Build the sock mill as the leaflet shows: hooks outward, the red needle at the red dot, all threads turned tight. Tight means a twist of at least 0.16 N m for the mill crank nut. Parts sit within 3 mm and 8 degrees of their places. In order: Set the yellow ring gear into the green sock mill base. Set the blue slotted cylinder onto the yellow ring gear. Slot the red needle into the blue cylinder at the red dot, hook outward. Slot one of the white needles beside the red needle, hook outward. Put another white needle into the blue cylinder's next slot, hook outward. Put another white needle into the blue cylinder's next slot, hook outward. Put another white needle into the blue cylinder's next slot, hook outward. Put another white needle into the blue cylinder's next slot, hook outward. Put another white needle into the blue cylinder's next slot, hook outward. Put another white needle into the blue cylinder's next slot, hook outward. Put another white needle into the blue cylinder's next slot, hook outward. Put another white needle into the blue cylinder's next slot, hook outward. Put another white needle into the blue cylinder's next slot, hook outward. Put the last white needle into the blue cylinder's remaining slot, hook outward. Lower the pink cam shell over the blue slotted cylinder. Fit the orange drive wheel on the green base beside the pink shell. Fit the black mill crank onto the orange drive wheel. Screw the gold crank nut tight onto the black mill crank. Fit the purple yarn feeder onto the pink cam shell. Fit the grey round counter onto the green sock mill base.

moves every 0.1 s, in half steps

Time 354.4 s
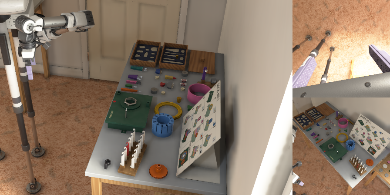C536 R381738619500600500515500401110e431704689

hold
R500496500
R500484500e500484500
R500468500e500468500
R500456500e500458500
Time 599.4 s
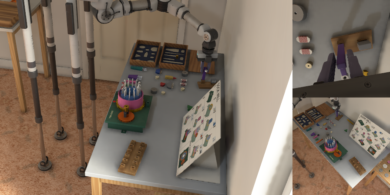C536 R598792723500600500600500509024e533714783

hold
hold
hold
R500474500
R497448497500502500500
R477438480500514500500
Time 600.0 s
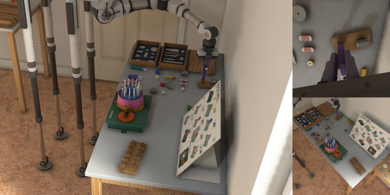C536 R597786722500600500600500508015e533711783

R454446458500528500500
R428460436500544500500
R410474420500556500500
R403484414500562500500
R402486411502562501500
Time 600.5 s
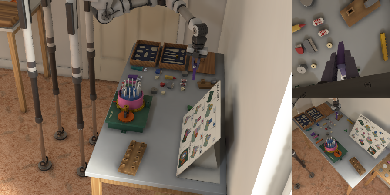C536 R578776705501600500594499466015e532704782

R402486411500562503500
R401486413499562502500
R403486414500560500500
R403484414500560500500
R402484411500560500500
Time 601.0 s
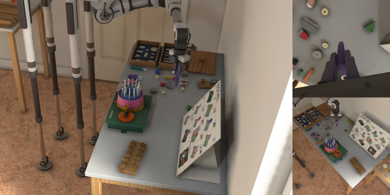C536 R552772681501600500560500420015e535702769

R402486411500562500500
R401486413500562500500
R403486414500560503500
R404488415502558501500
R412494422500554500500
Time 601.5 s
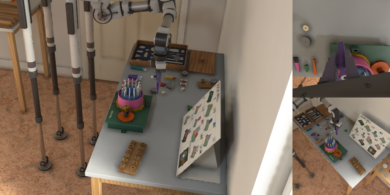C536 R525769657500600501508501400015e536702746

R434506441500542500500
R462514465499524502500
R485512484499510502500
hold
hold
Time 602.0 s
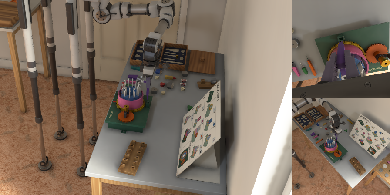C536 R516771648500600500486500401015e535704735

hold
R502502501
R506502500499500502500
R508504499499500504500
R506506500
R502510501
